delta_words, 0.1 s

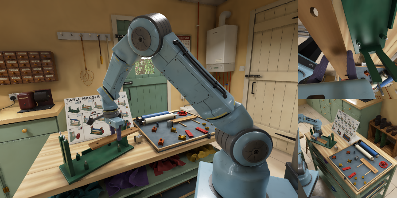R -181 289 599, 0 100 0, -67 0 74, 47. Base. Camera 1291, -1 21 98, 100 6 0

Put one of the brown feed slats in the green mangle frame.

R left 47 down 6 away 7 ccw 2 close 10
